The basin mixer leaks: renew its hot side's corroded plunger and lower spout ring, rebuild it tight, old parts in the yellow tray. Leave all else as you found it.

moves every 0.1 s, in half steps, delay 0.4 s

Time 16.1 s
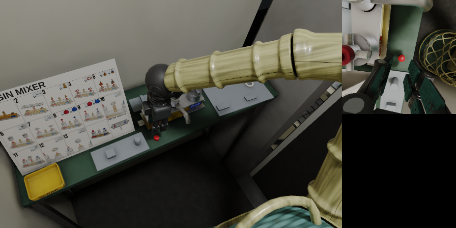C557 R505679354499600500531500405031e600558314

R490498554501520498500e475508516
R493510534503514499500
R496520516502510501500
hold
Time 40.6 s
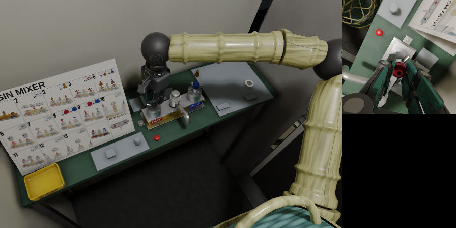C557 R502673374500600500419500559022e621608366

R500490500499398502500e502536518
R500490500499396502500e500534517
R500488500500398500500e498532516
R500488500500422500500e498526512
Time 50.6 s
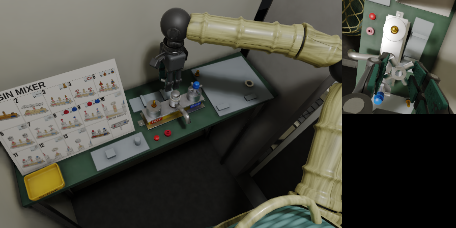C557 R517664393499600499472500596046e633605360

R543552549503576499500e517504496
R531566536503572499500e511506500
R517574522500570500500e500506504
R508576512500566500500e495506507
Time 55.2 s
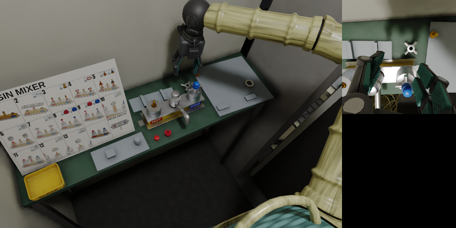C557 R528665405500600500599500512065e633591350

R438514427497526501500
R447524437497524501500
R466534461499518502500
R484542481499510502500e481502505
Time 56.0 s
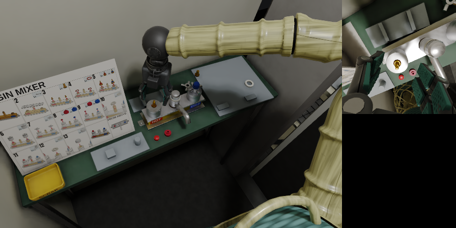C557 R502671374500600500596500472065e611577341

hold
hold
hold
hold
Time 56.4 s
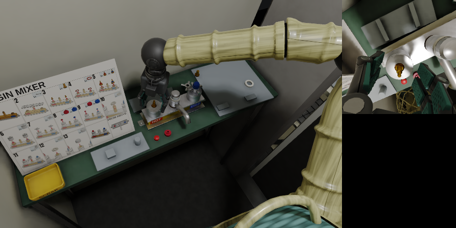C557 R501678374500600500596500472065e610579343

R500514500
R500528500
R500534500
R500528500
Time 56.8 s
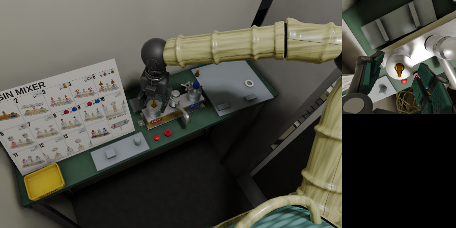C557 R501678374500600500596500472065e610579343

R500516500
hold
hold
R498498499500500500485
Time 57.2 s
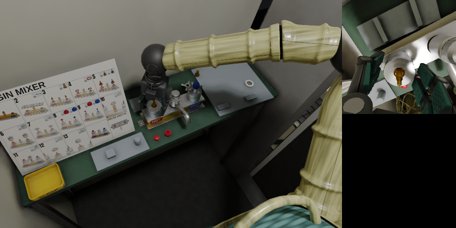C557 R502683374500600500596500472065e609579344

hold
hold
hold
hold
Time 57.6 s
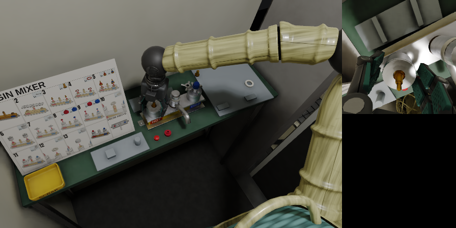C557 R502685374500600500596500472065e608580345

R500500500500500500494
hold
hold
hold
hold
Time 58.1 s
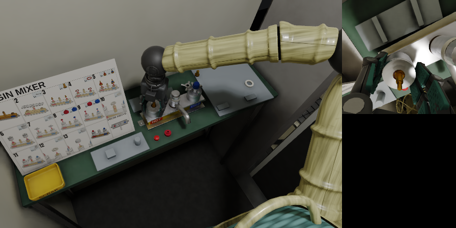C557 R501685374500600500596500472054e608580345

hold
R500502500
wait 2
R500488500e507500498
R500472500e510496495
R501456498e512490490
R501448498e512488485
R500448500e510488485
R500448500e508488484
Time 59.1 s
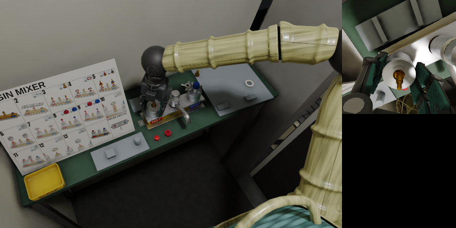C557 R501684374500600500596500472054e609580345

R498448499e508488486
R499454502e506492490
R500466517500492500500e506502502
R499482536500482500500e504516517
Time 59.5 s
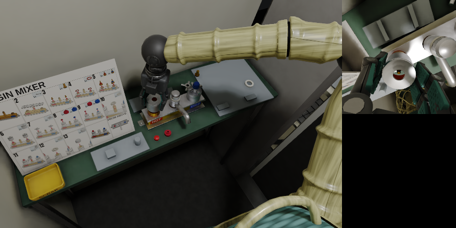C557 R502672374500600500596500472054e612577341

R499502558500472500500e500530534
R501518571500466500500e496540544
R500534566500466500500e496542544
R499548553502468501500e495542541
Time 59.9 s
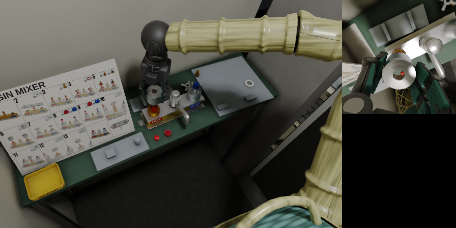C557 R502663376500600500597500474054e613576340

R499558536502468501500e496540537
R500568523503468499500e499542536
R499572515502468501500
R499570508500468500500
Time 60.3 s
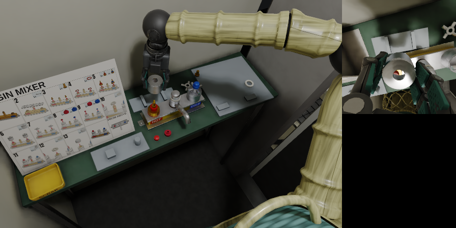C557 R502667390500600499600500498054e612584349

R500564504500470500500
R499558502502476501500e501532524
R500540500502486501500
R501520498
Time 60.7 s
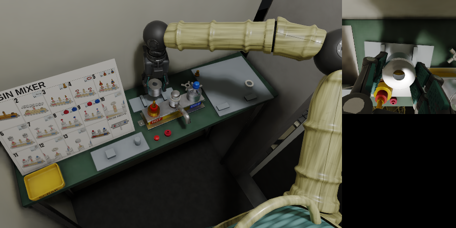C557 R502681396500600500597500522054e611594357

R499506497
hold
hold
R500502500500500500510
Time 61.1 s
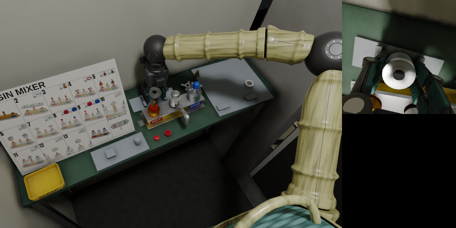C557 R502694397500600500592500539054e611600362

R500502500500500500509
hold
hold
hold
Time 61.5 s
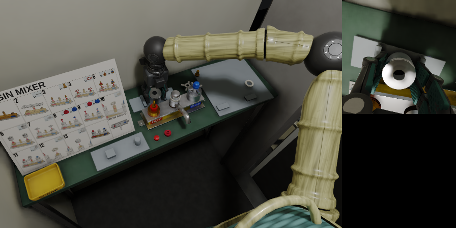C557 R502694396500600500592500540054e611600362

hold
hold
R500480500
R498460499500506500500
R499446497500538500500e499468476
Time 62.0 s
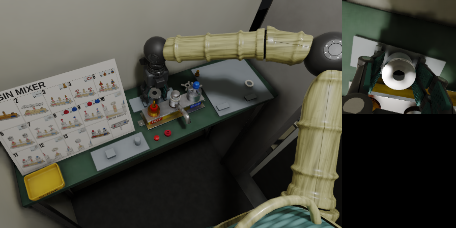C557 R502695397500600500592500540063e611600362

R500440496500574500500e490452464
R500438494500596500500e484438451
R499438487500604500500e479432443
R498440478500608500500e476428435
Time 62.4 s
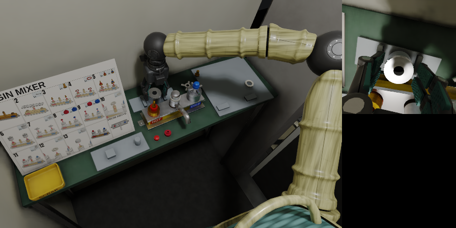C557 R502687396500600500596500528063e611596359

R501446470500608500490e474428428
R502460456498608499500e472428423
R500474444498608499500e466430416
R498486439500606500500e460434410
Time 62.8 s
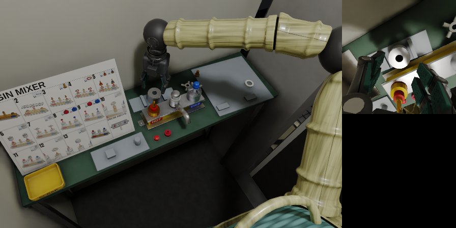C557 R501676394500600500592501462063e608586351

R498496439500606500500e454438407
R500506451500590500500e457454423
R500514466500570500500
R500512483498538499500
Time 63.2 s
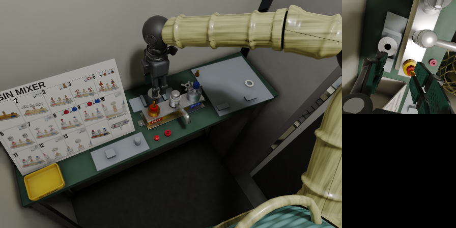C557 R502668384500600500534500406053e602570334

hold
hold
R502514501
R501530498500500500500
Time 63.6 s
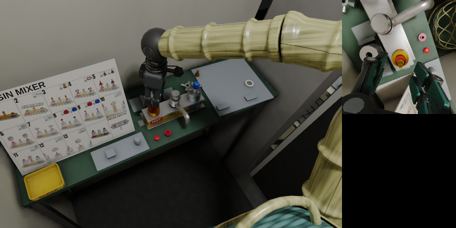C557 R502670374500600501474501403053e592559316

R499542497
R498548499e474504505
R500548500e465500497
R500546500e468502499
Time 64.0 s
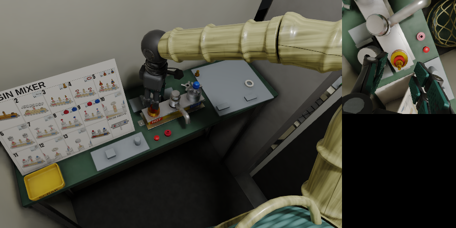C557 R502672374500600500472500404053e591559315

R498540499e477506504
R500532500e477504500
R500518500e483498494
Re493498495
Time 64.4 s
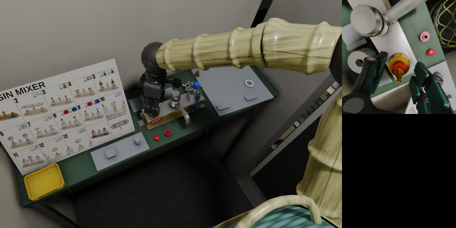C557 R502683374500600500472500404053e585560316

R501498498
R503498499500500500479
R500500500
hold
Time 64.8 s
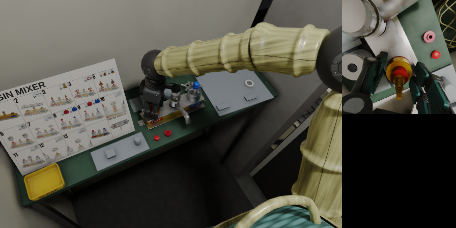C557 R501688374500600500472500404053e580560317

hold
hold
hold
R498500499500454500500
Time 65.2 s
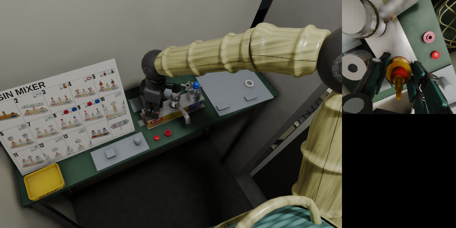C557 R502688374500600500472500404042e580560316

R498500499500406500500e563526560
R498500499499390502500
R498500499499390502500e574544575
R498500499499390502500
R498500499499390502500e565552570
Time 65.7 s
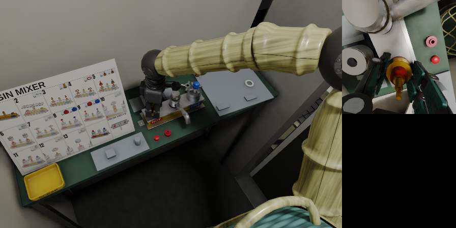C557 R502688374501600500506500400042e586563322

R498500499499392502500
R499500497497390501500e555558564
R499500497498392499500e549560562
R499500497498392499500
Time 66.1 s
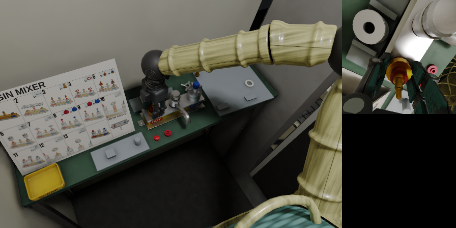C557 R502688374500600501578500437042e600572336

R501500498498392499500e536558552
R501500498498390499500
R501500498498392499500e526558544
R501500498500392500500
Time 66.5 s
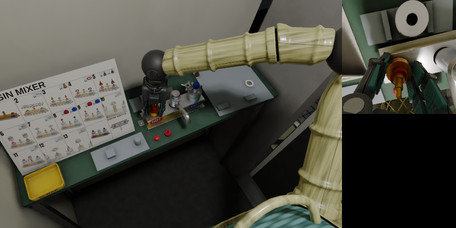C557 R502688374500600501600500505042e608581346

R501500498500392500500e522554536
R503500499500392500500
R503500499500392500500e516550532
R502500501500392500500e516552532
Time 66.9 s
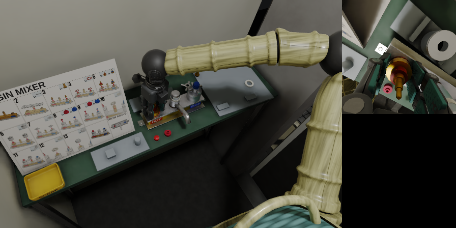C557 R502688374500600500563500578042e615593356

R502500501500394500500
R502500501502396501500e510544523
R502500501502398501500
R502500501502398501500e507542520
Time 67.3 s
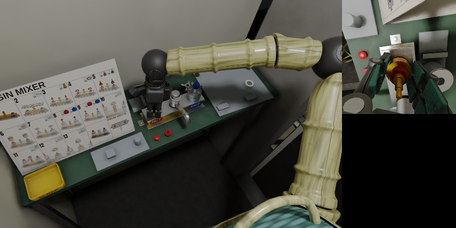C557 R502688374500600500475500597042e619607365

R500500500502398501500
R500500500500396500500e506538517
R500500500499396502500
R500500500499396502500e504540517
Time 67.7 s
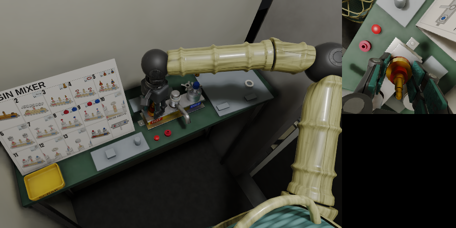C557 R502687374500600500413500550042e621616370

R500500500499398502500
R500498500499398502500e503536514
R498498499499420502500
R498500499499462502500
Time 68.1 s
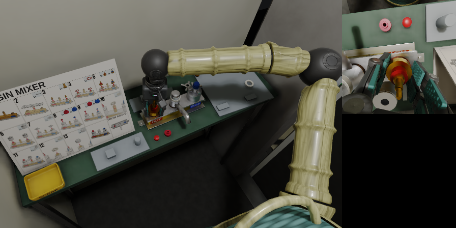C557 R502687374500600500402500482042e622622373

hold
R498500499499498502500
hold
hold
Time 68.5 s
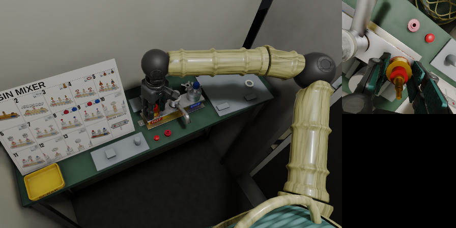C557 R502687374500600500432500427042e622629376

R498500499499504502510
R498500499499516502509
R498500499499550502500e500490496
R500500500500586500500
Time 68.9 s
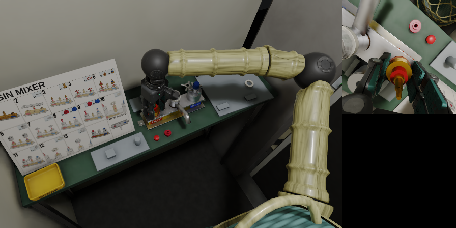C557 R502687374500600500433500426042e622629376

R500498500500602500500e501468487
R501498498500604500500
R500500500500606500500e499466485
R500498500500606500500
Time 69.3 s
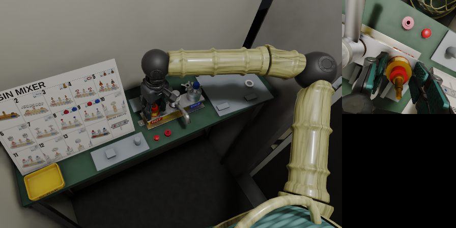C557 R502688374500600500411500455051e622626374

R500498500500604500500e496464481
R501498498500604500500
R499500497500606500500e495462481
R498498499500606500500
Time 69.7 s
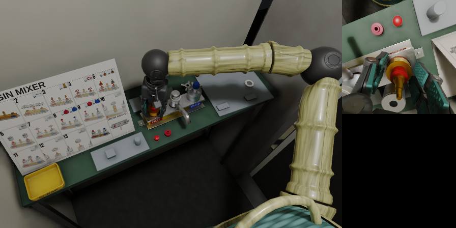C557 R502688374500600500406500534051e621618371

R500500500500606500500e491458477
R500498500500604500500
R500500500499606502500e488456474
R498498499500606500500
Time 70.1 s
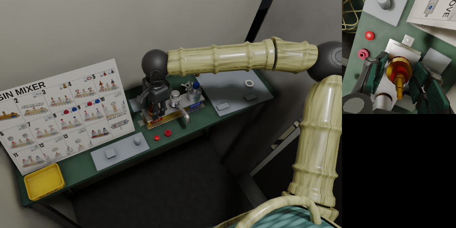C557 R502688374500600500451500587051e620611368

R500498500498606499500e482454469
R498498499500604500500e484458470
R500500500500604500500
R500500500500604500500e475448460
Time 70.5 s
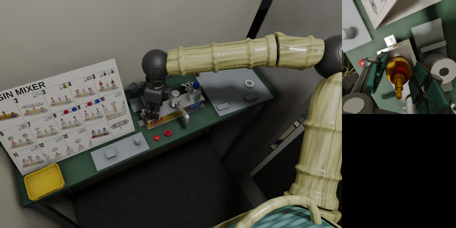C557 R502688374500600500539500592051e617598360

R499498497500606500500
R500498500500604500500e470450454
R500498500500604500500
R500500500500604500500e461450451
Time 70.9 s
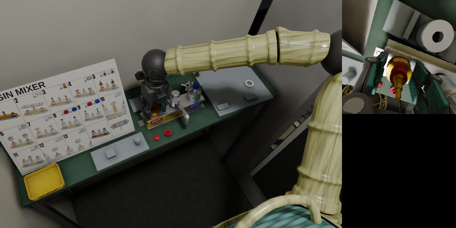C557 R502688374500600500590500545051e614591355

R498498499500606500500
R498500499500604500500e453452444
R500500500500604500500
R501500498500606500500e444456438
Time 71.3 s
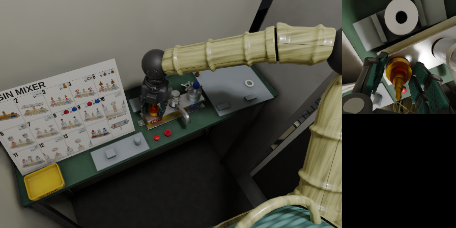C557 R502688374500600500590500456051e604576342

R501498498500606500500
R500498500500596500481e440468439
R500498500500564500500
R500500500500518500500
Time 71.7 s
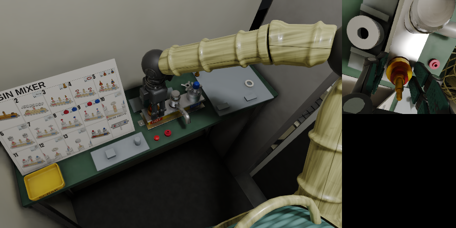C557 R502688374500600500540500408051e595569332

R500500500500460500500e526512527
R500500500500414500500
R500500500500394500500e566540568
R500500500500388500500
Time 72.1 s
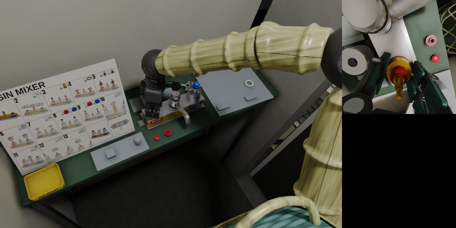C557 R502688374500600500483500401042e584562319

R500500500499390502500e565550570
R500500500499390502500e563556571
R500500500499390502500e556558566
R500500500499392502500e548558559
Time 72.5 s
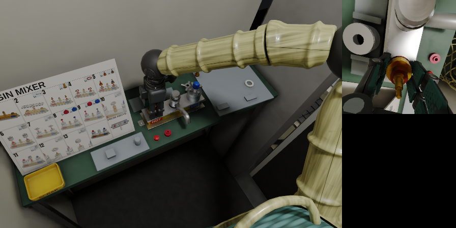C557 R502688374500600500544500410042e593566329

R500500500500394500500e543558555
R500500500500394500500
R500500500498392499500e531558548
R500500500498392499500
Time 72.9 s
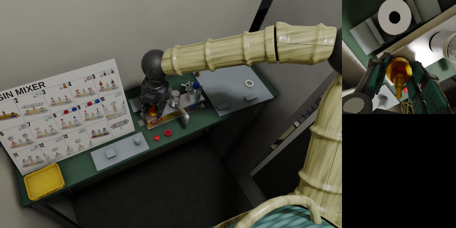C557 R502687374500600501596500474042e605577343

R500500500500392500500e525556542
R500500500500390500500
R500500500500390500500e519552535
R498500499500392500500e517554534
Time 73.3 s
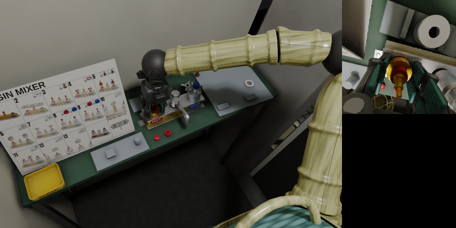C557 R502687374500600500579500561042e614592356

R498500499500392500500
R498500499500392500500e512546526
R498500499500394500500
R500500500500396500500e509544523
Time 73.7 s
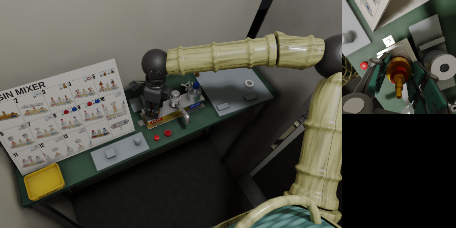C557 R502687374500600500518500598042e618601362

R498498499500398500500
R498498499499396502500e507540520
R498496499499396502500
R500494500500398500500e506538517
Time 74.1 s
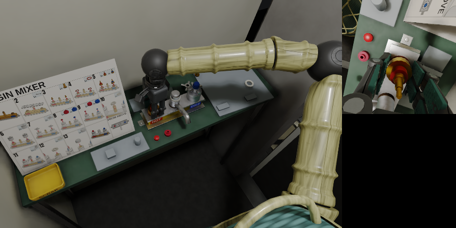C557 R502687374500600500440500580042e620611367

R500494500500398500500
R500492500499398502500e504532512
R500492500499396502500e501536513
R500490500500396500500e501534513
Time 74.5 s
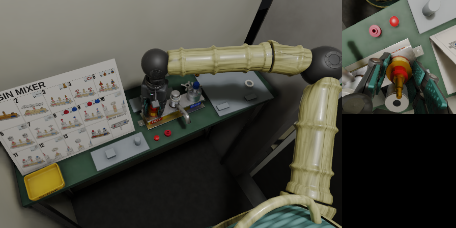C557 R502687374500600500401500513042e621619372

R500490500500422500500e501522509
R502490501499464502500
hold
R500490500
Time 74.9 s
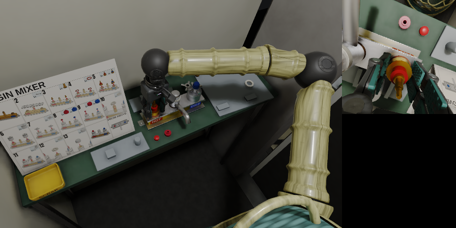C557 R502687374500600500428500431042e622630376

hold
R500492500500504500510
R500496500500506500509
R501502498499530502500
R499506497499570502500e501482492
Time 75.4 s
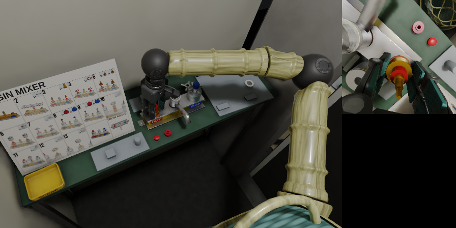C557 R502687374500600500440500420042e622631376

R498500499498594499500
R498500499498602499500e496468488
R499498497500602500500e498470489
R501500498500602500500
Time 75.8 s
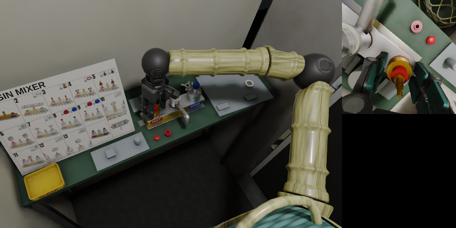C557 R502687375499600500427500432051e622629375

R500500500500600500500e498464484
R500498500500602500500
R500498500500604500500e496464481
R501498498500604500500
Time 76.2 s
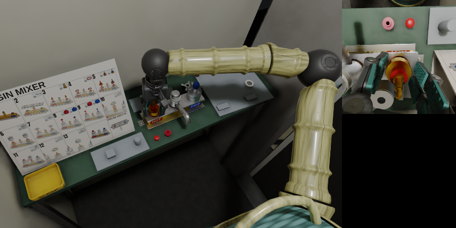C557 R502687374500600500400500493051e622623373

R500500500498606499500e493462480
R498498499498606499500e491460479
R500500500500606500500e490458477
R500498500500606500500
